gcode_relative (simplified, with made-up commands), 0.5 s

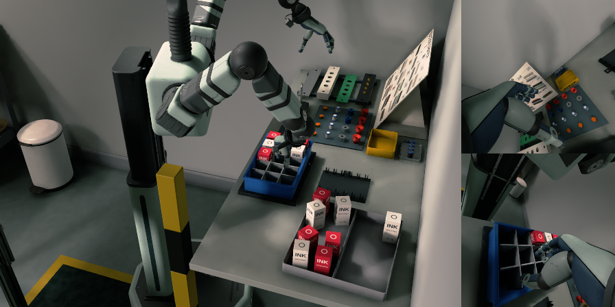R 365 -120 130, 0 0 -100, -45 89 0, 27, tips 13 12 104, 13 66 105, 5 37 62, -8 33 55. L 469 227 344, 0 0 -100, -100 0 0, 81, tips 13 10 103, 18 -89 104, 3 -89 105, -11 -90 102. Base. Camera 359 -1401 1076, -10 81 -58, 99 10 -3

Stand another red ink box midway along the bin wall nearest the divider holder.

T1 G91 G1 X24.0 Y-46.3 Z0.2 A0.0 B0.3 C-20.9 S26.4
T2 G91 G1 X0.0 Y-0.3 Z0.1
